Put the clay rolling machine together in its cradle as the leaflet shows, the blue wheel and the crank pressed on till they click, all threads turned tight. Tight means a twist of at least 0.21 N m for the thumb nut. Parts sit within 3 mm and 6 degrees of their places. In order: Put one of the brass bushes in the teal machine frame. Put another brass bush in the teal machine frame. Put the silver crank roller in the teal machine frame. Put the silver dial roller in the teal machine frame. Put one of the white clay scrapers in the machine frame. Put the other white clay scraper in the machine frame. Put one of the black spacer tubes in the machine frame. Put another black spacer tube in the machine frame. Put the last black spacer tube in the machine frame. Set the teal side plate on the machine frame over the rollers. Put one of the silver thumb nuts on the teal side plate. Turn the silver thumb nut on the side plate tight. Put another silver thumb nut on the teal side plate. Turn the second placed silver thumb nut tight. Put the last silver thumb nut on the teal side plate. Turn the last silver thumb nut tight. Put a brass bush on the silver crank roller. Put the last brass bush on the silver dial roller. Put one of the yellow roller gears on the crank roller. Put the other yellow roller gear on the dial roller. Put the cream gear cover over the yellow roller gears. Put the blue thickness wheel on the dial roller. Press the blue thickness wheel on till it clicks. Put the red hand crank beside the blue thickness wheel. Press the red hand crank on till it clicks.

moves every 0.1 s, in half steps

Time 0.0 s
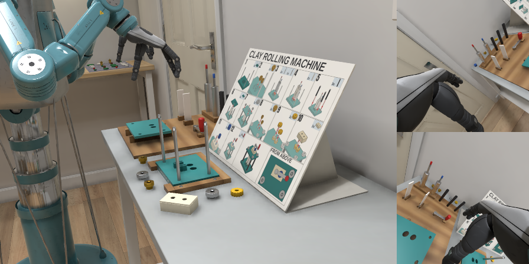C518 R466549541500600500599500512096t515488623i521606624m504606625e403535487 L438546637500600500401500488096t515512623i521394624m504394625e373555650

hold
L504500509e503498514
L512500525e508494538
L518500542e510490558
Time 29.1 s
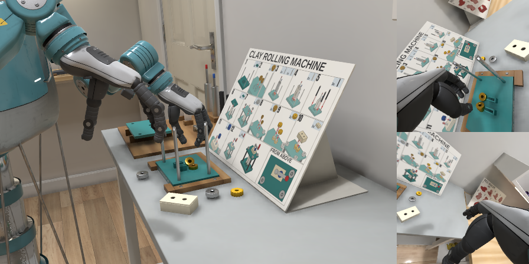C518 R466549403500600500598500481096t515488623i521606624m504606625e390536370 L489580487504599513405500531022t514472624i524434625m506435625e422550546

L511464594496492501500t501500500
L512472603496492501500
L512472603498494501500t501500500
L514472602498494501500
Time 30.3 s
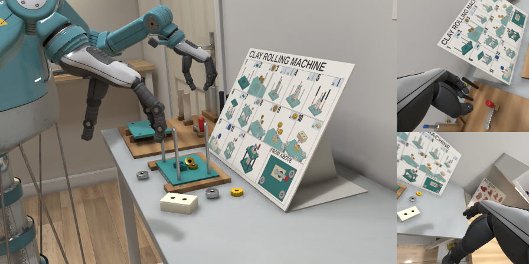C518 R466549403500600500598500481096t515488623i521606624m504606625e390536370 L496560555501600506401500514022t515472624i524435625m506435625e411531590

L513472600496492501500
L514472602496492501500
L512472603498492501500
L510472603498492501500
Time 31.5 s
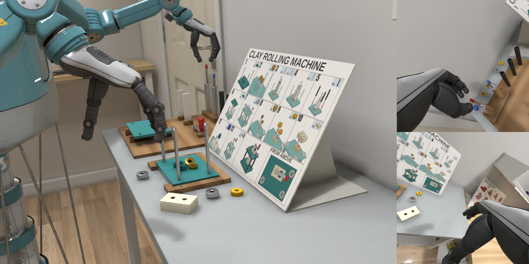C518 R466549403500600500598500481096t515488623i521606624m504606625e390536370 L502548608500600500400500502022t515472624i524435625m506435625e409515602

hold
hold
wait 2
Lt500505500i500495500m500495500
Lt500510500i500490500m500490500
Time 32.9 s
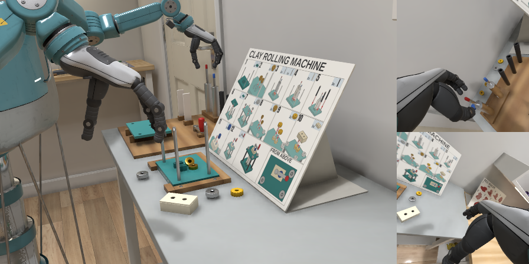C518 R466549403500600500598500481096t515488623i521606624m504606625e390536370 L503553608500600500400500501042t515482624i524425625m506425625e409517601

L500558500
L500560500
L500556500
L500548500
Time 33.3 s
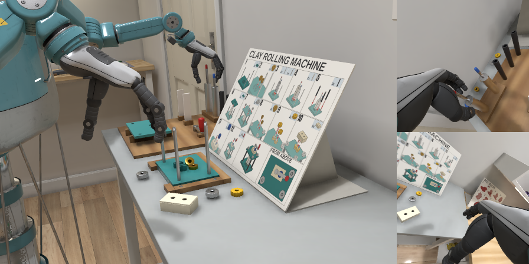C518 R466549403500600500598500481096t515488623i521606624m504606625e390536370 L503567608500600500400500501042t515482624i524425625m506425625e408522598

L500534500
L500516500
L500504500
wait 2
Lt500495500i500504500m500504500
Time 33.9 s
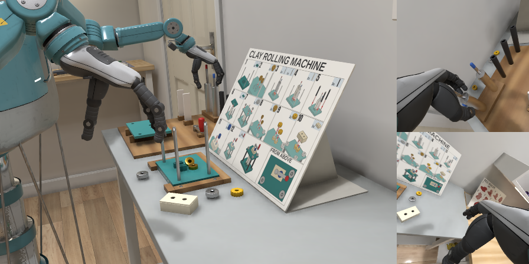C518 R466549403500600500598500481096t515488623i521606624m504606625e390536370 L503571608500600500400500501042t515482624i524425625m506425625e408523597

Li500505500
Lt500495500i500505500m500504500
Lt500496500i500505500m500504500
Lt500496500i500505500m500504500
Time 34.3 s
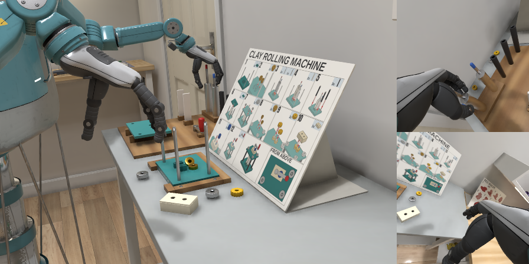C518 R466549403500600500598500481096t515488623i521606624m504606625e390536370 L503571608500600500400500501030t515476624i524431625m506430625e408523597

Lt500496500i500505500m500504500
Lt500496500i500505500m500504500
Lt500496500i500505500m500504500
Lt500496500i500505500m500504500
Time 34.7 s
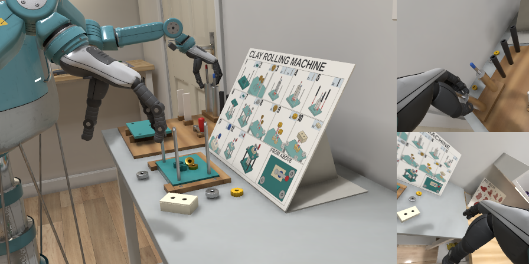C518 R466549403500600500598500481096t515488623i521606624m504606625e390536370 L503571608500600500400500501022t515472624i524436625m506434625e408523597

Lt500501500i499500500m500504500
Lm500504501
Lt501495499i499504499m500501500
Lt501484496i499509498m500504498
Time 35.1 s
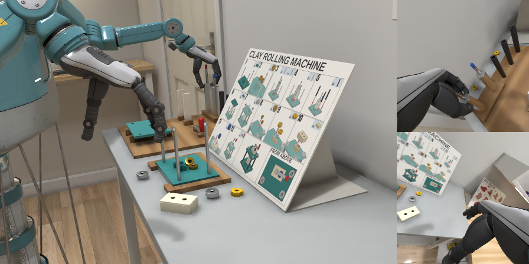C518 R466549403500600500598500481096t515488623i521606624m504606625e390536370 L503570608500600500400500501020t515473625i524437626m506438626e408523597

Lt502478494i499511497m500506496
L500492500t502480494m500507496
L500474500i498511496m500508496
L502448499
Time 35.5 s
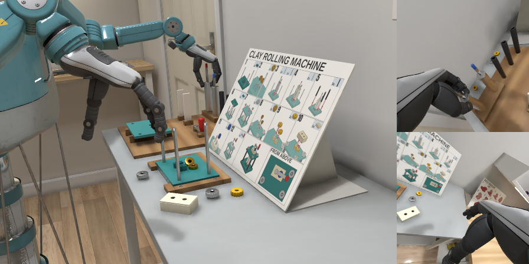C518 R466549403500600500598500481096t515488623i521606624m504606625e390536370 L503568608500600500400500501017t515470624i524438626m506438625e408523598

L499424496t502480493i498512496
L494412483t503477492i498513496m499509496
L487414460t503475491i497514495m499510496
L482430436t503474490i497515494m499511495
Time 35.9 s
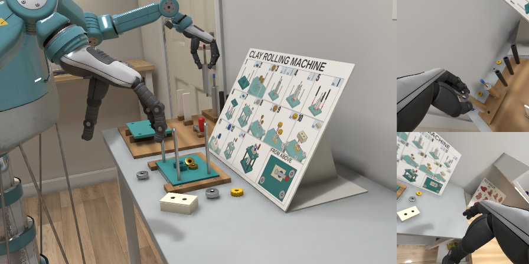C518 R466549403500600500598500481096t515488623i521606624m504606625e390536370 L502553605500600500400500501016t515470624i525438626m506438625e407517601

L475458418500496500500
L470484406500494500500i497515495
L470504400498494501500
L470512400498496501500
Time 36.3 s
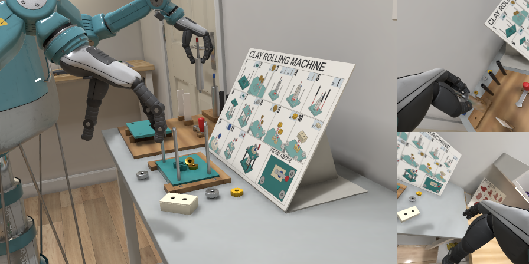C518 R466549403500600500598500481096t515488623i521606624m504606625e390536370 L495546584500600500400500497016t514469624i525438626m505438625e404520600

L470514400498496501500
L469514398500496500500
L472514399500496500500
L476512398498496501500
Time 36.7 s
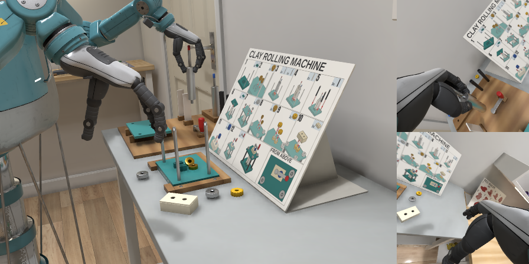C518 R466549403500600500598500481096t515488623i521606624m504606625e390536370 L489549562500600501400501494016t514469624i525438626m505438625e405525597

L479514396498496501500t504475491i497517494
L484514397500496500500
L488514397
L492514396498498501500
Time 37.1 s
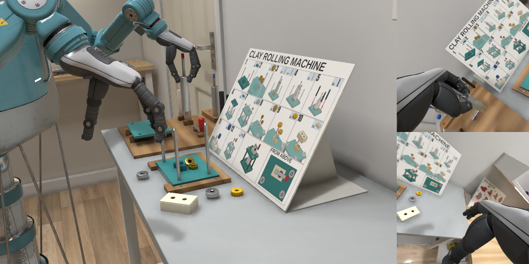C518 R466549403500600500598500481096t515488623i521606624m504606625e390536370 L485553540500600501400501491015t514469624i526438626m505438624e414533587

L494516395498496501500
L498516396498496501500
L503516396500496500500
L505516395500496500500
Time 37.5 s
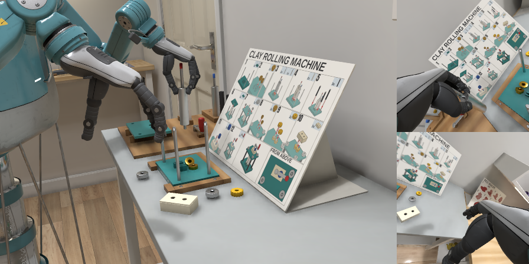C518 R466549403500600500598500481096t515488623i521606624m504606625e390536370 L485556517500600500401500488015t514469624i526438626m505438624e424541569

L507516395
L506516399500496500500
L505514408
L505516425498498501500t505475491m500510496
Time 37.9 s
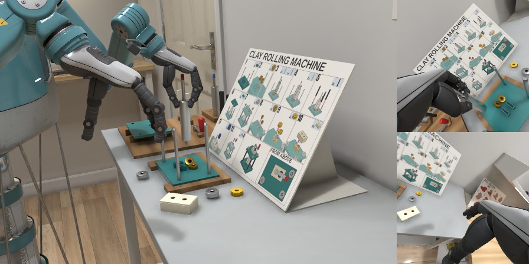C518 R466549403500600500598500481096t515488623i521606624m504606625e390536370 L486560495500600501401500485015t514469624i526438626m505438624e431545549

L503522452498498501500
L502522478
L500512494i495517493
L499502498
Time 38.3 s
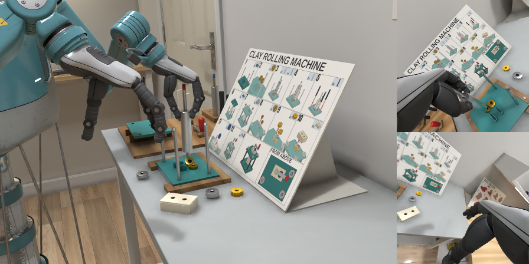C518 R466549403500600500598500481096t515488623i521606624m504606625e390536370 L487564489500600500401500484016t515469624i526438626m506439625e431546543

hold
hold
hold
L501502502
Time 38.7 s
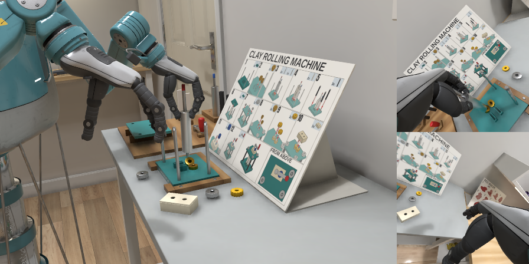C518 R466549403500600500598500481096t515488623i521606624m504606625e390536370 L486564488500600500401500484016t516469624i524438626m505439625e430546543

L500506500501500497500
L500510500
L500510500501500497500e499500509
L500510500
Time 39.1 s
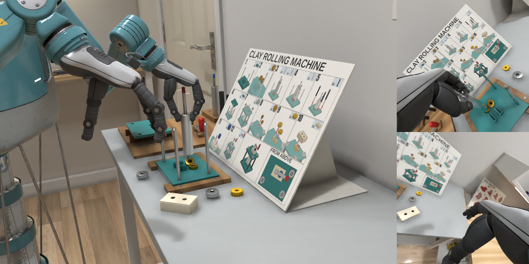C518 R466549403500600500598500481096t515488623i521606624m504606625e390536370 L487566488501600500401501484016t516469624i524438626m505439625e430546544

L500508500499500498500
L500506500
L500504500
L500506500
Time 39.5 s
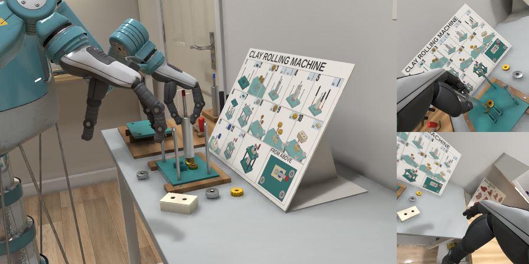C518 R466549403500600500598500481096t515488623i521606624m504606625e390536370 L487567488502600500401502484016t516470624i524438626m505439625e429546545

L500506500
L500510500
L500500500
hold
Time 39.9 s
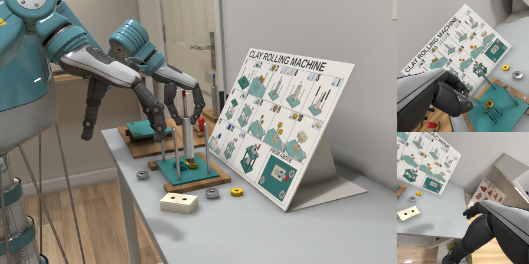C518 R466548403500600500598500481096t515488623i521606624m504606625e390536370 L487568488503600500401503484016t516469624i524438626m505439624e429546545

L501500502
hold
Lt502475490m501508496
hold
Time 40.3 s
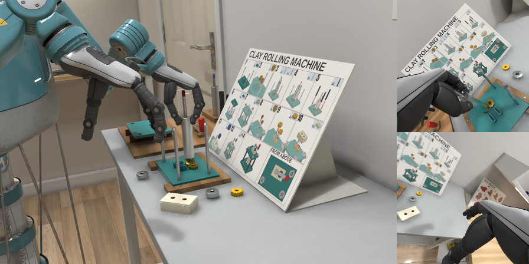C518 R466549403500600500598500481096t515488623i521606624m504606625e390536370 L487568488502600500401502484016t516470624i524438626m506439624e429546545

L500496500
L500488500
L500480500
L500478500
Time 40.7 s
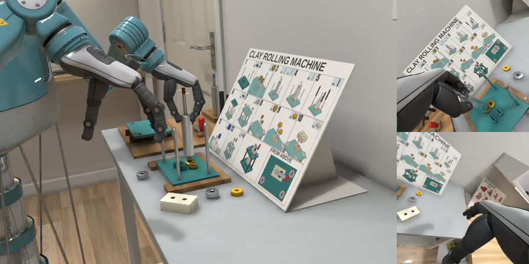C518 R466549403500600500598500481096t515488623i521606624m504606625e390536370 L487566488502600500401502484016t515470624i524438626m506439625e430546545

L500484500
L500492500
L500496500
hold
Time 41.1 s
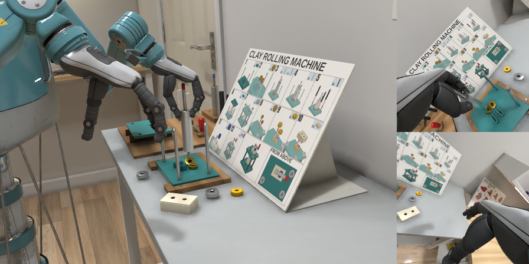C518 R466549403500600500598500481096t515488623i521606624m504606625e390536370 L487563488502600500401502484016t515470624i524438626m506439625e431546544

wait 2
L499500498
L499504498
L498510501501500497500
L499512503
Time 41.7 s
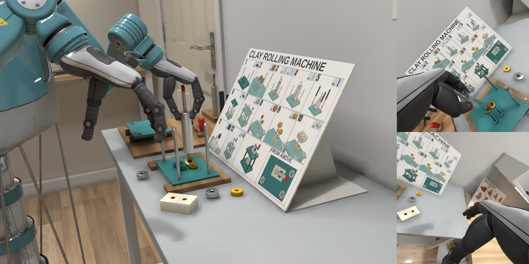C518 R466549403500600500598500481096t515488623i521606624m504606625e390536370 L487565488503600501401503484016t515470624i524438626m506439625e430546544

L501510502
L500510500
L500510500
L500508500501500497500
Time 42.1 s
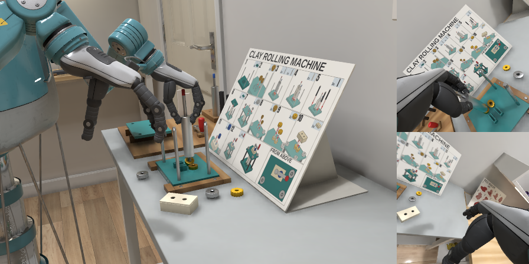C518 R466549403500600500598500481096t515488623i521606624m504606625e390536370 L487567488504600501401504484016t515470624i524438626m507439625e429547545

L500504500
L500504500500500500500
L500506500
L498510501
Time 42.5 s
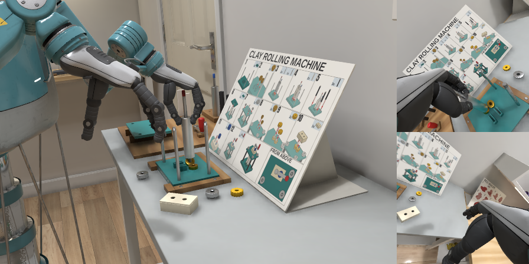C518 R466548403500600500598500481096t515488623i521606624m504606625e390535370 L487568488504600501401504484016t515470624i524438626m507439624e429547545

L500498500
hold
hold
hold
L498500501
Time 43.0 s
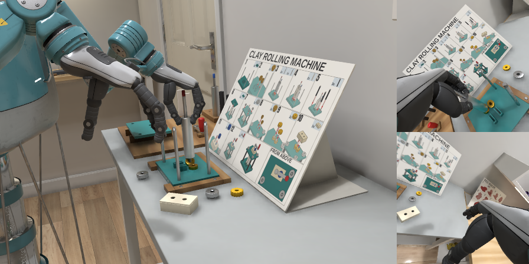C518 R466549403500600500598500481096t515488623i521606624m504606625e390536370 L487567488504600501401504484016t515470624i524438626m507439624e429547545

hold
hold
L500490500
L500482500
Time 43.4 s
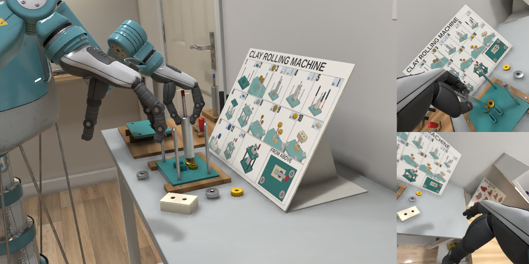C518 R466549403500600500598500481096t515488623i521606624m504606625e390536370 L487567488504600501401504484016t515470624i524438626m507439624e429547545

L500478500
L500480500
L500488500
hold
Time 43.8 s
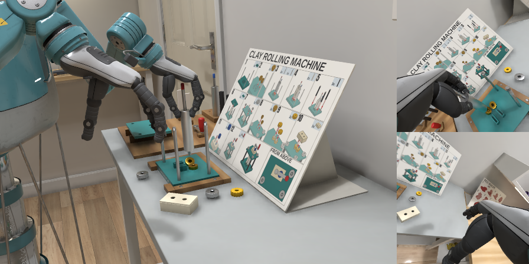C518 R466549403500600500598500481096t515488623i521606624m504606625e390536370 L487563488504600501401504484016t515470624i524438626m507439624e430546544

hold
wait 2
L500502500
L500506500
L498510501
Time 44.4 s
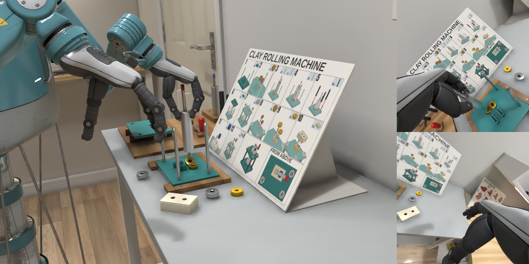C518 R466549403500600500598500481096t515488623i521606624m504606625e390536370 L487564488504600501401504484016t515470624i524438626m507439624e430546544

L498510501
L498510501
L500510500499500498500
L500508500
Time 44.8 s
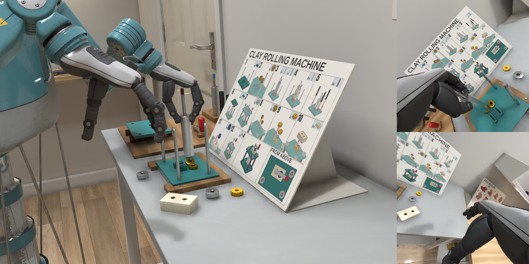C518 R466549403500600500598500481096t515488623i521606624m504606625e390536370 L486567488505600501401505484016t515470624i524438626m507439624e428547545

L501506502
L500506500
L500506500
L498506501
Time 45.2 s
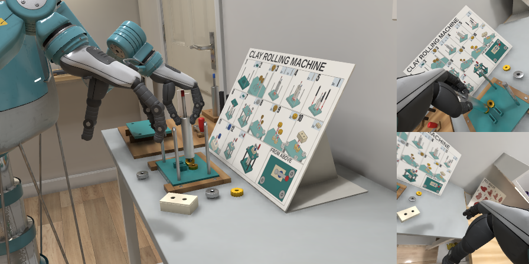C518 R466549403500600500598500481096t515488623i521606624m504606625e390536370 L486568488505600500401505484016t515470624i524438626m507439624e428547545

L498510501
L500498500t502475491i497518493m499508497
hold
hold
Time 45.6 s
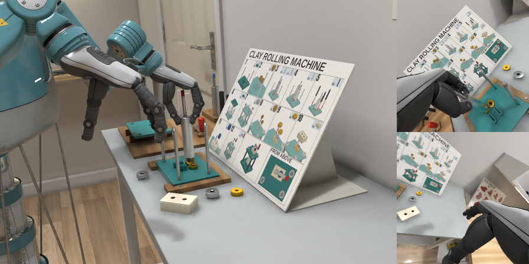C518 R466549403500600500598500481096t515488623i521606624m504606625e390536370 L486567488505600501401505484016t514469624i524438626m506439625e428547545

hold
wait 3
L500500500
hold
L501500497
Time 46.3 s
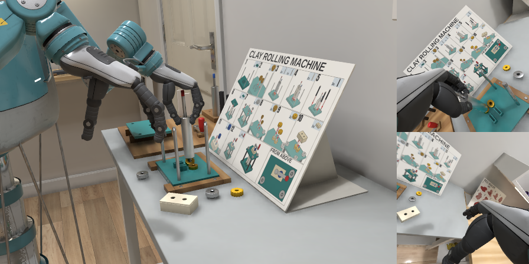C518 R466549403500600500598500481096t515488623i521606624m504606625e390536370 L486567488505600501401505484016t514469624i524438626m505439625e428547545

hold
L501498497
L501498497t504476492
hold
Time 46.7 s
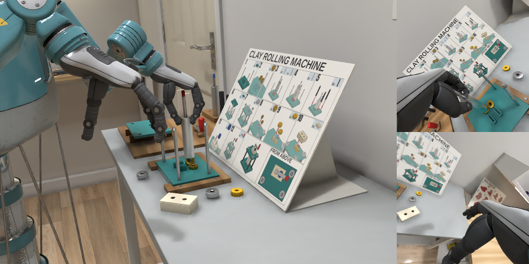C518 R466549403500600500598500481096t515488623i521606624m504606625e390536370 L487567488505600501401505484016t514470624i524438626m505439625e428547544

hold
hold
hold
hold
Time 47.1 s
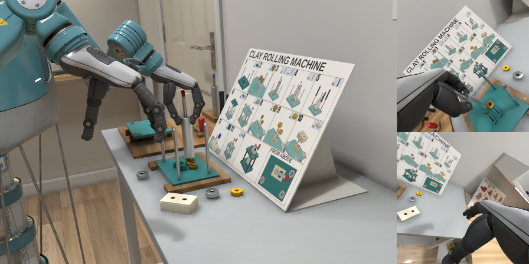C518 R466549403500600500598500481096t515488623i521606624m504606625e390536370 L487567488504600501401505484016t514470624i524438626m505439625e428547544

Lt505468487i496522491m500512495
L502500499t505467486i496523490
Lt505466485
L501498497
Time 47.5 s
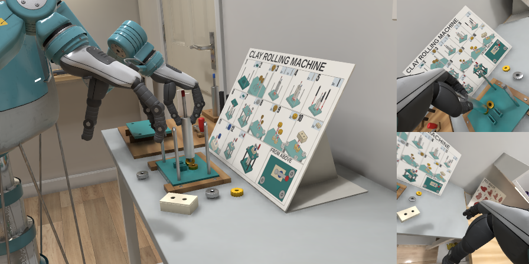C518 R466549403500600500598500481096t515488623i521606624m504606625e390536370 L487567488505600501401505484016t516470624i518438625m505439625e428547544

L501498497
L501498497502500499500
L501498497
Lt501466485
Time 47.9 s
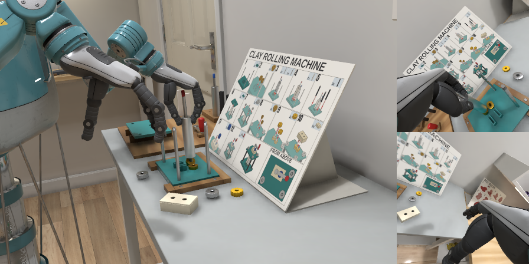C518 R466549403500600500598500481096t515488623i521606624m504606625e390536370 L487567487505600501401505484016t517470624i518438625m505440625e429547543

hold
L500500500
hold
hold
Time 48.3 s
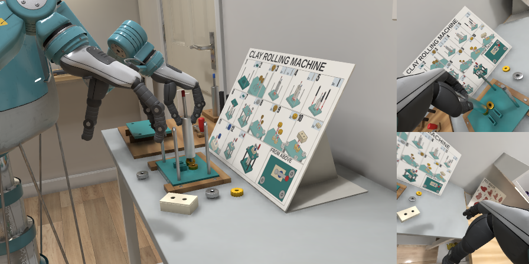C518 R466549403500600500598500481096t515488623i521606624m504606625e390536370 L487567487505600501401505484016t516470624i518438625m505440625e429547543

Lt500466485
hold
L499500503
L498500505
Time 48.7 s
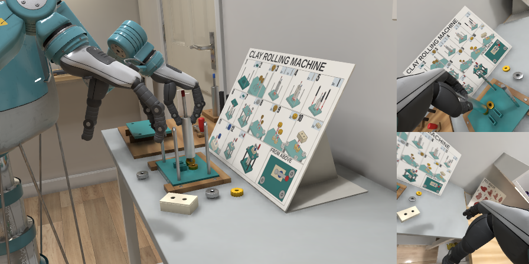C518 R466549403500600500598500481096t515488623i521606624m504606625e390536370 L487567487505600501401505484016t515470624i518438625m505439625e429547544

L497498508
L497498508t499466485
L498500505
L498500505
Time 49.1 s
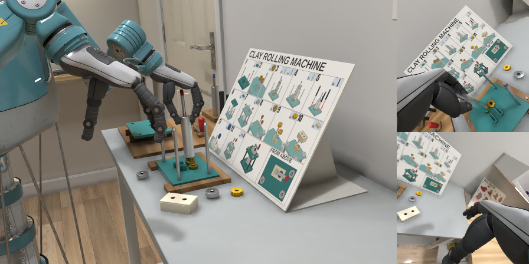C518 R466549403500600500598500481096t515488623i521606624m504606625e390536370 L486567489505600501401505484016t513470624i518438625m505439625e428547545

L497500508
hold
L499500503
hold
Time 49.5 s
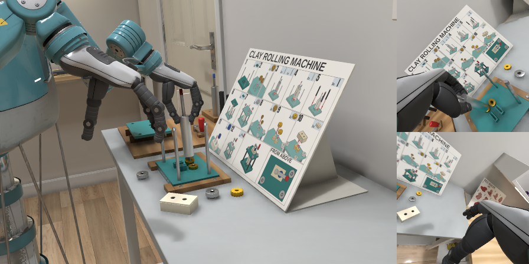C518 R466549403500600500598500481096t515488623i521606624m504606625e390536370 L486567490505600501401505484017t512470624i518438625m505438625e428547546

Lm501514494
hold
hold
hold
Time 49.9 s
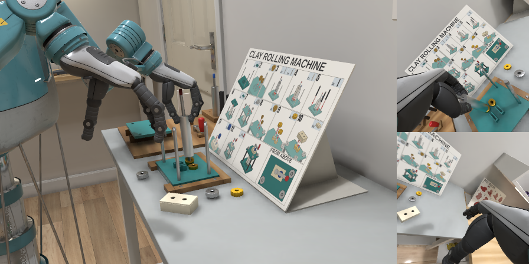C518 R466549403500600500598500481096t515488623i521606624m504606625e390536370 L486567490505600501401505484017t511470624i518438625m506438625e428547546

L499500503
L498498505
L498498507
L500500504
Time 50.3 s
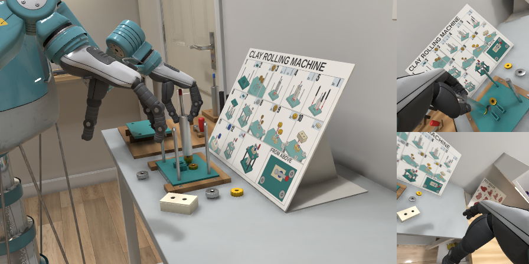C518 R466549403500600500598500481096t515488623i521606624m504606625e390536370 L486567491505600501401505484017t509471624i518439625m506438625e427547547

L500502500t506466486
L500502500
L500502500
L500504500t508465486i502521491
